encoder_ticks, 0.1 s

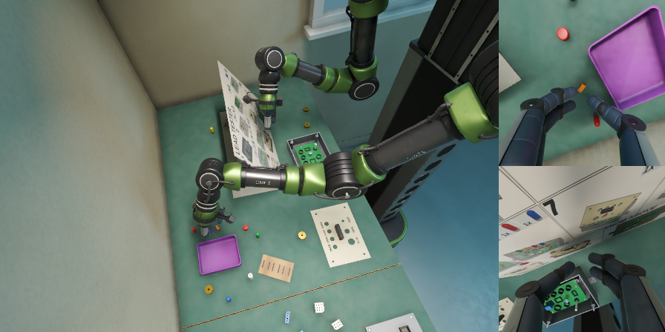R joints 17 -18 139 40 -106 120, 340 -228 122, 0 0 -100, -50 -86 0, 19, tips 0 -19 145, 12 18 147, -12 18 147. L joints -24 31 68 -34 -82 -111, 651 20 57, 0 -6 -100, 72 69 -4, 15, tips 0 17 146, 12 -15 147, -12 -16 147. Torso joints 608. Base. Camera 592 390 926, -12 -51 -85, -92 38 -9
2240,1843,3630,2506,847,3415,19,0,-19,145,12,18,147,-12,18,147,1770,2399,2824,1662,1110,785,15,0,17,146,12,-15,147,-12,-16,147,608,0,0,2048

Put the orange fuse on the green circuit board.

2240,1843,3630,2506,847,3415,19,0,-19,145,12,18,147,-12,18,147,1770,2397,2817,1662,1118,786,15,0,16,145,12,-16,146,-12,-16,147,608,0,0,2048
